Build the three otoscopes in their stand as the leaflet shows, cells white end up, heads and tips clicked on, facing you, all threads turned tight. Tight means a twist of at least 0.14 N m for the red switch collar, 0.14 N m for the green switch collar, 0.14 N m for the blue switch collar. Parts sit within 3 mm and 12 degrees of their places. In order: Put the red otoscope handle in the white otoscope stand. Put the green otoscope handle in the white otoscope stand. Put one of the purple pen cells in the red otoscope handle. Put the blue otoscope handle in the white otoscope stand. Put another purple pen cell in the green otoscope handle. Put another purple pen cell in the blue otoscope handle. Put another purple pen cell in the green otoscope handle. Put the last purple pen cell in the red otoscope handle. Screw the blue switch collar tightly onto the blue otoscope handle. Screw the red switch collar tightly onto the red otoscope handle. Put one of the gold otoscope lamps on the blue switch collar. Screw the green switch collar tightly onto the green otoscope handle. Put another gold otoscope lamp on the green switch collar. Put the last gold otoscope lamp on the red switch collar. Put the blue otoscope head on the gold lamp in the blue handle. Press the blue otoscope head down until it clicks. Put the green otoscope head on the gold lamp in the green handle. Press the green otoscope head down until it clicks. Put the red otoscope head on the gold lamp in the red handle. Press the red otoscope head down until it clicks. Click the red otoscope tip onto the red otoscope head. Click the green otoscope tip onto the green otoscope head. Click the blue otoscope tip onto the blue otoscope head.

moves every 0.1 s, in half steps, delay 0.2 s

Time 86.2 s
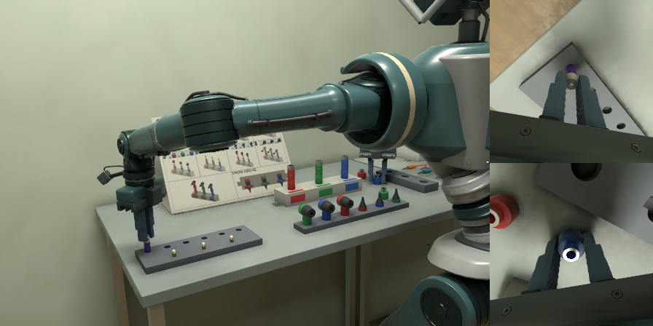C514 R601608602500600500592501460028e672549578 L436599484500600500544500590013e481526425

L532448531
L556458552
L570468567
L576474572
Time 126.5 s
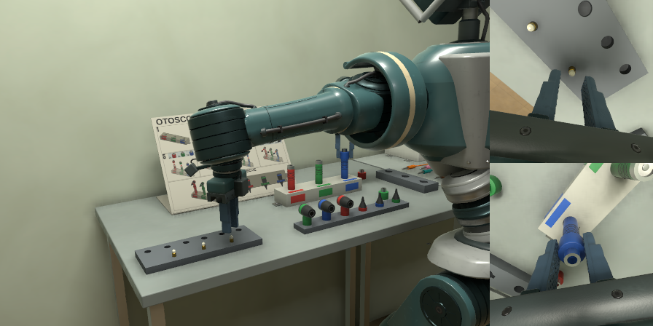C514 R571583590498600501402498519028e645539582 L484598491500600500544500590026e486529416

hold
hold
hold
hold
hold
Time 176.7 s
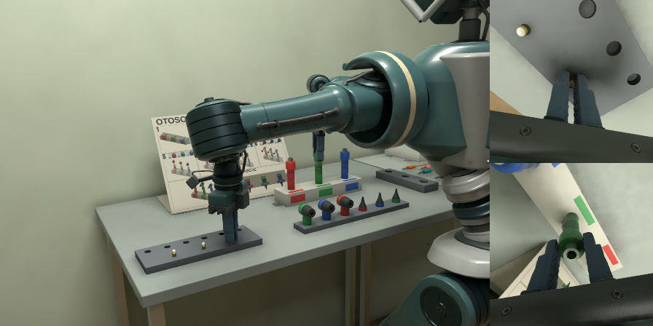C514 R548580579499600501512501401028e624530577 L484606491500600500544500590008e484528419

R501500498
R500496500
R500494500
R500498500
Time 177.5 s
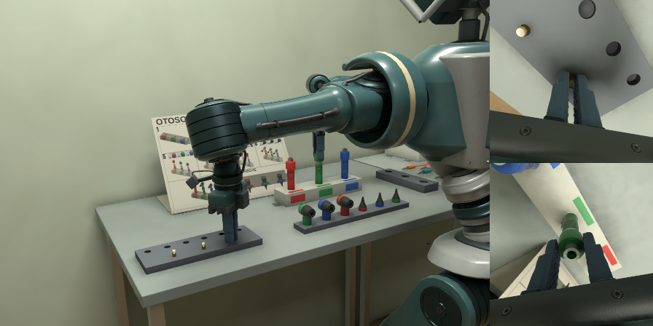C514 R549580579500600500512500401028e623530577 L484606491500600500544500590008e484528419

hold
R501502498
R501488498
R500474500
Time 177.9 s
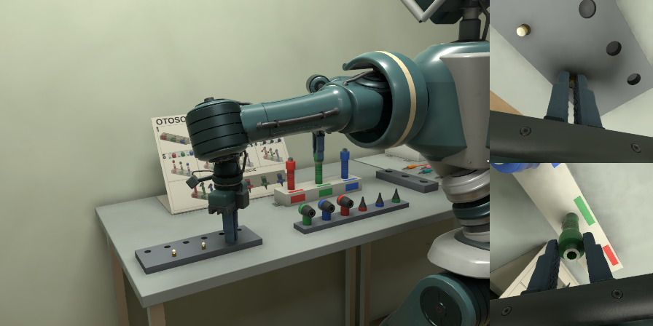C514 R548580579499600501512501401028e623530577 L484606491500600500544500590008e484528419

R500468500
R500480500
hold
hold
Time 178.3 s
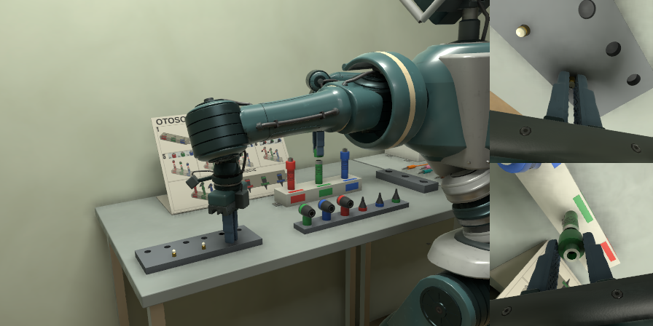C514 R549576579500600500512500401028e623528577 L484606491500600500544500590008e484528419

hold
hold
R500508500
R500514500
R501518498
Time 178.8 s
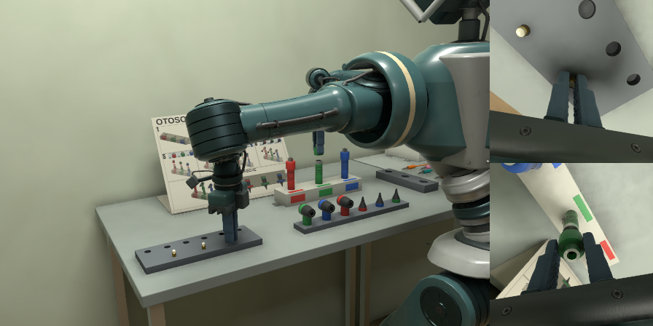C514 R548575579500600500512500401028e623527577 L484606491500600500544500590008e484528419

R501516498498500499500
R500516500
R500516500
R500516500
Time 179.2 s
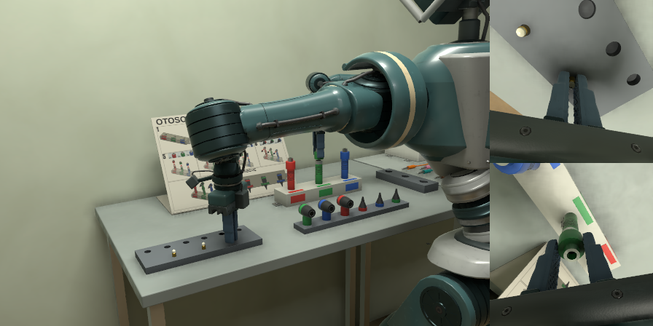C514 R549578579500600499512499401028e623529577 L484606491500600500544500590008e484528419

R500516500
hold
R503518500
hold
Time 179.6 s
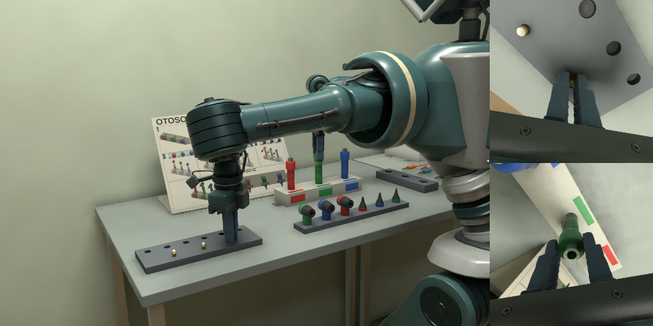C514 R548580579500600500512500401028e623530577 L484606491500600500544500590008e484528419

hold
R501508498
R501500498
R503496500
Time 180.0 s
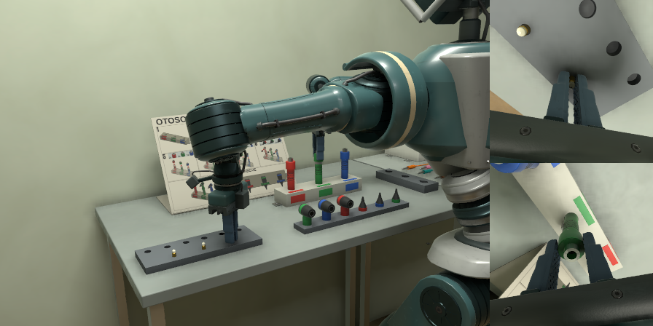C514 R548580579499600500512500401028e623530577 L484606491500600500544500590008e484528419

R503494500501500498500
R500498500
R498508499
R500514500
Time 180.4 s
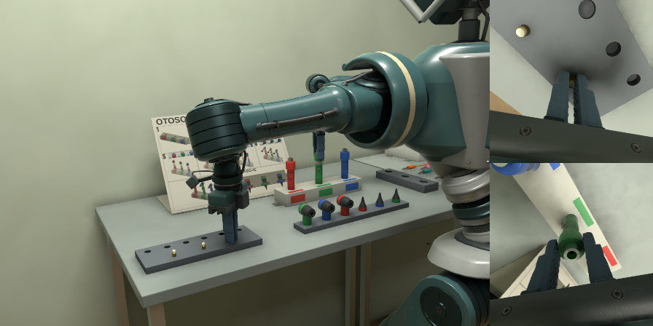C514 R549579579501600500512500401028e623529577 L484606491500600500544500590008e484528419

R500516500
R503516500500500500500
hold
R503516500
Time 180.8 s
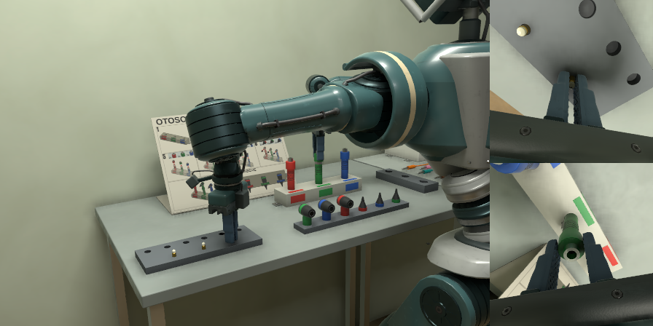C514 R548580579500600501512501401028e623530577 L484606491500600500544500590008e484528419

hold
R503514500
R503502500
R503488500
R500476500
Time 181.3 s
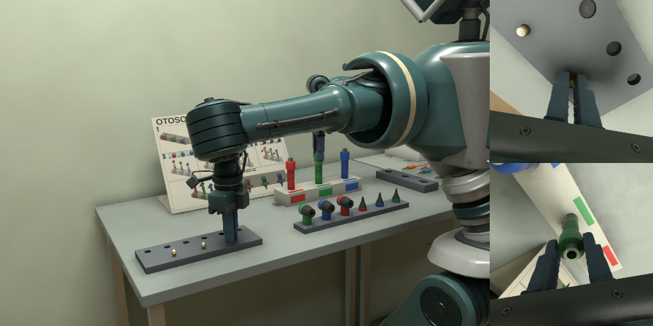C514 R549580579500600501512501401028e623530577 L484606491500600500544500590008e484528419

R498470499
R500480500
hold
hold
